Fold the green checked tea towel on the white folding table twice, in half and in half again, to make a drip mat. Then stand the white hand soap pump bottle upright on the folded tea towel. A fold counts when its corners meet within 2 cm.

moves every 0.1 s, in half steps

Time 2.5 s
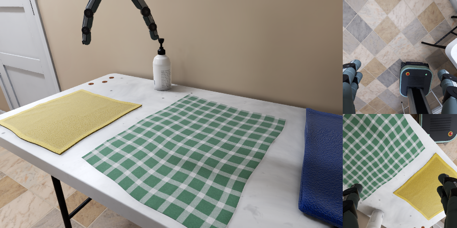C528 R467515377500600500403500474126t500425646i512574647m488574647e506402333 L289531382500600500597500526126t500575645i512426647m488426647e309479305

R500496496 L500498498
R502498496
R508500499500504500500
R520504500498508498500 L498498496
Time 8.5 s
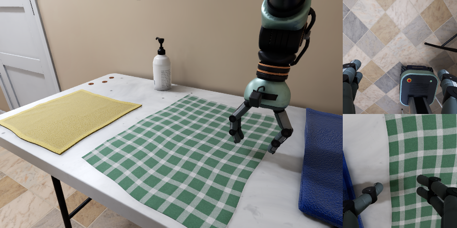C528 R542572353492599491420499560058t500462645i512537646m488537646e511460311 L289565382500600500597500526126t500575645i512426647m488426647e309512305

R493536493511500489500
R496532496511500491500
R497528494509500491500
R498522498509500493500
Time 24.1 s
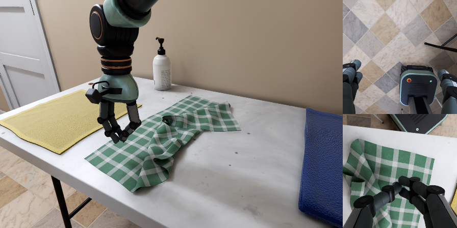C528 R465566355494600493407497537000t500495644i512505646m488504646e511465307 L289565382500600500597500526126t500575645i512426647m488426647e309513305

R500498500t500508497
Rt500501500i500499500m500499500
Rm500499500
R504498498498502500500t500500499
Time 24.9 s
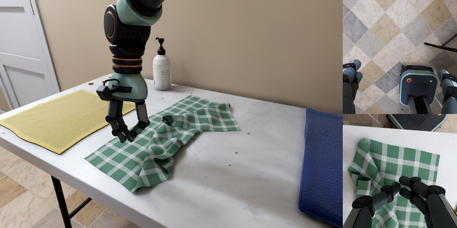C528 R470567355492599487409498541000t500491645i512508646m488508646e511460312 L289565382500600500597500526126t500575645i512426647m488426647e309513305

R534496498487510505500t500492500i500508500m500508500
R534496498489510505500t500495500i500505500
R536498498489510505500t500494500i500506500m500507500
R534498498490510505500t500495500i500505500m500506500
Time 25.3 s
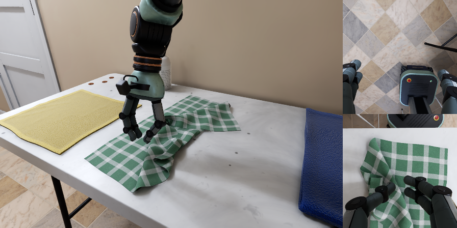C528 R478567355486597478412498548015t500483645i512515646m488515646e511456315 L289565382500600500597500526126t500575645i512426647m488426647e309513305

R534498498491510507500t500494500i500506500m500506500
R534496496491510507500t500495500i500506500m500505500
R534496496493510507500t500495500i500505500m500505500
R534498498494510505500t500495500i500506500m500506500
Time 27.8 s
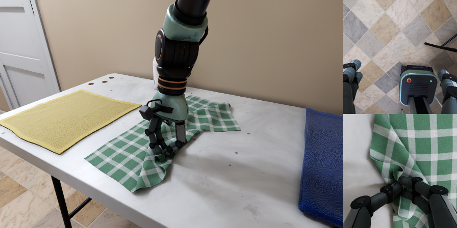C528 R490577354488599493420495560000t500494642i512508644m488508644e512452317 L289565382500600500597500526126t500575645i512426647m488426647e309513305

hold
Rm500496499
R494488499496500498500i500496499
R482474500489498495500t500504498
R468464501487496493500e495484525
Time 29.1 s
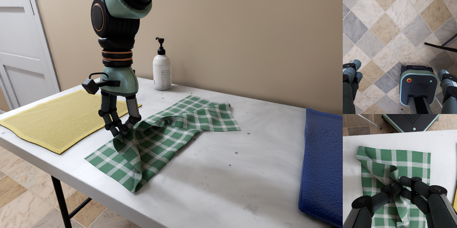C528 R464564355494599491413499550000t500494643i512507645m488507645e511460312 L289565382500600500597500526126t500575645i512426647m488426647e309512305

R443536498524498516500
R449538497521500512500
R458536499517500510500
R466530500515500506500
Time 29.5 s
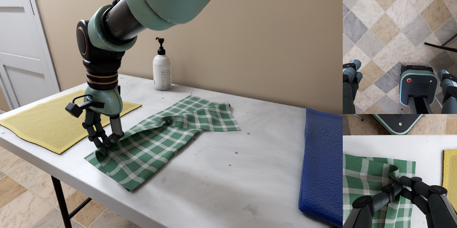C528 R454572356485599506414484548000t500495643i512507645m488507645e505480295 L289565382500600500597500526126t500575645i512426647m488426647e309513305

R470526497512500503500
R478518498508500501500
R490508497
hold
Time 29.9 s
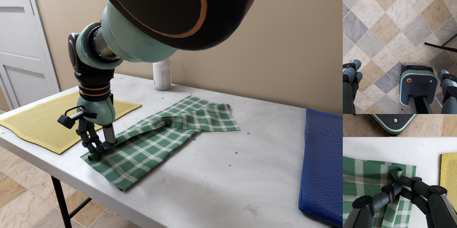C528 R450576356484598510414481547000t500495643i512507645m488507645e498489287 L289565382500600500597500526126t500575645i512426647m488426647e309512305

R500498498
hold
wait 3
R498498498
R496496500t500503498i500496499m500496498
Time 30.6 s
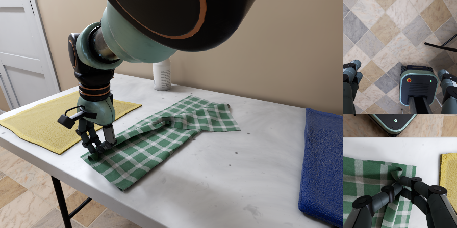C528 R450576356484598510414481548000t500495643i512507645m488507645e498489287 L289565382500600500597500526126t500575645i512426647m488426647e309513305

R494494501t500497501i500501501m500501500
R494494501502498500500t500492502i500505501m500506501
R494496501t500488502i500509501m500509501
R492496503t500492501i500506501m500506501
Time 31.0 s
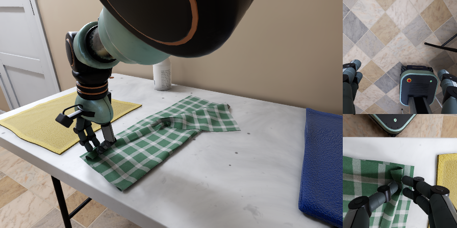C528 R448575357484598511414481546010t500486645i512513646m488513646e498490287 L289565382500600500597500526126t500575645i512426647m488426647e309513305

R487492505500498502500t500493501i500507501m500506501
R479490506503498506500t500496500m500504500
R473494507503502508500t500496500i500504500m500504500
R471498509503506510500m500503500
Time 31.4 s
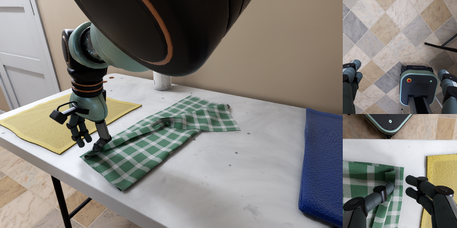C528 R444574359480597512415477547020t500480645i512518647m488518647e495493287 L289565382500600500597500526126t500575645i512426647m488426647e309513305

R471500509503508510500
R475498509501506508500t500498500i500502500m500502500
R482480504500500504500i500502500m500502500
R492458503500494498500t500497500i500504500m500503500
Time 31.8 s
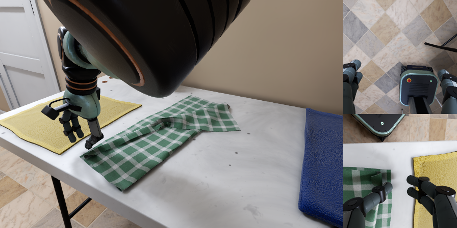C528 R439572361476596514417472548025t500478645i512520647m488520647e492496286 L289565382500600500597500526126t500575645i512426647m488426647e309513305

R513446505495498492500i500503500m500503500
R531446511491504489500t500497500i500503500m500503500
R560462518487516487500
R583476525482526486500t500498500i500502500m500502500
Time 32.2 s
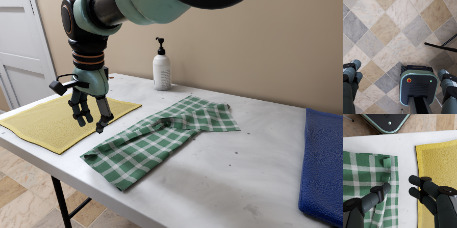C528 R449562364485599507419484556031t500475645i512523647m488523647e503484298 L289565382500600500597500526126t500575645i512426647m488426647e309513305

R595484526482530486500
R597484526482530486500t500498500i500502500m500503500
R602484527483532488500i500502500m500502500
R600486527485532490500t500498500i500502500m500503500
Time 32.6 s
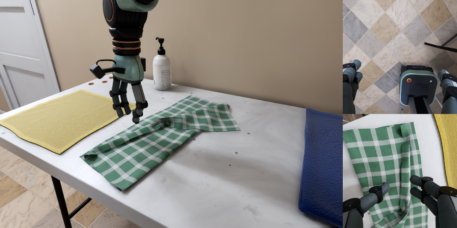C528 R471560370495600496433500575035t500474645i512525647m488526647e510464312 L289565382500600500597500526126t500575645i512426647m488426647e309513305

R597486526485530490500i500502500
R599486525487530491500t500498500i500502500m500502500
R597488524491532495500t500498500
R601488523493532495500t500497500i500503500m500502500
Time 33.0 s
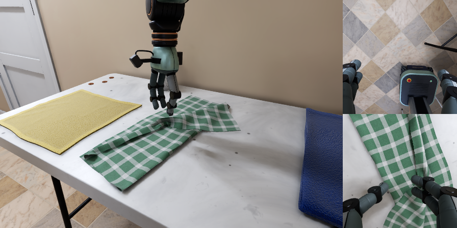C528 R493558376498599488453510588039t500471646i512527647m488528647e511456318 L289565382500600500597500526126t500575645i512426647m488426647e309513305

R599488523498532496500i500502500
R599488521504534496500t500498500i500502500m500502500
R601488521508532495500
R597490522511532493500t500498500i500502500m500502500
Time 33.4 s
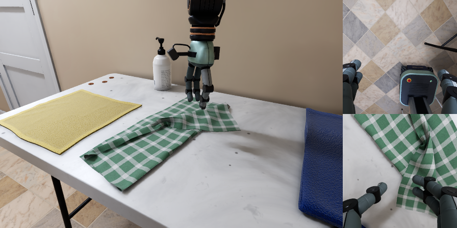C528 R515556381497600491477508597043t500469646i512529647m488529647e510456319 L289565382500600500597500526126t500575645i512426647m488426647e309513305

R589492520513530493500
R576492516513524495500i500502500m500502500
R558492512511518495500
R539494506508512495500
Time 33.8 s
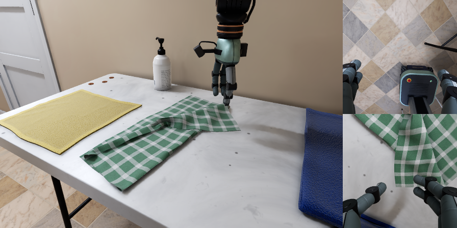C528 R530555385500600500493500600046t500468646i512531647m488531647e510458318 L289565382500600500597500526126t500575645i512426647m488426647e309513305

R516496502504506498500
R504496498
hold
hold
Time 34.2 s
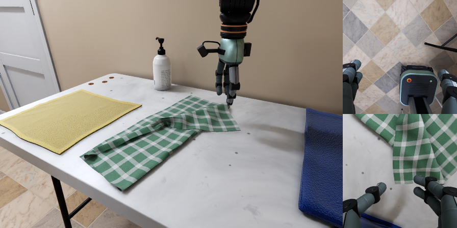C528 R531555386501600500495500600046t500468646i512531647m488531647e510458318 L289565382500600500597500526126t500575645i512426647m488426647e309513305

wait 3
R498496496
hold
hold
R498500496 L500504498
R498514496e500514500 L500516498e500516502
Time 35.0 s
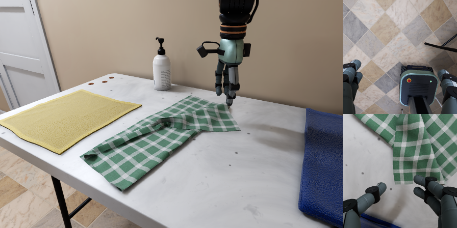C528 R531555386501600500495500600046t500468646i512531647m488531647e510459318 L289566382500600500597500526126t500575645i512426647m488426647e309513305

R498532496e500530502 L498532498e500536502
R498542498e500546500 L498542498e500546502
R500540500e500548500 L498542498e500544502
R500534498e500538500 L500536498e500540502
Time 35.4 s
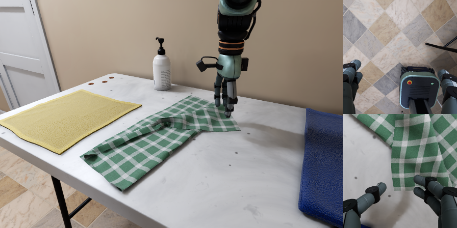C528 R531565386501600501495499600046t500468646i512531647m488531647e510467318 L289575382500600500597500526126t500575645i512426647m488426647e309522305

R500520496e500522500 L500524498e500526502
Re500510498
hold
hold
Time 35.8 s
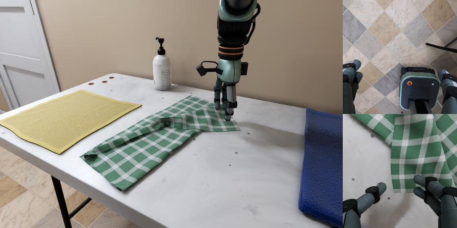C528 R531567386501600501495500600046t500468646i512531647m488531647e510470318 L289577382500600500597500526126t500575645i512426647m488426647e309525305

R498498496
hold
R500504496502500500500
R502516496502498500500
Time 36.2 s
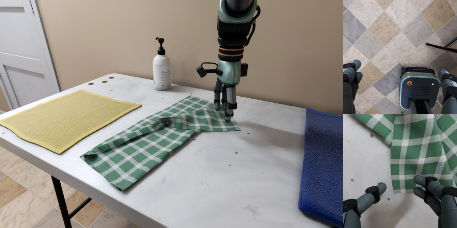C528 R532568386501600501495499600046t500468646i512531647m488531647e510471318 L289577382500600500597500526126t500575645i512426647m488426647e309525305

R502528498502496502500
R500534500502496502500
R500532498500496500500
R500526498
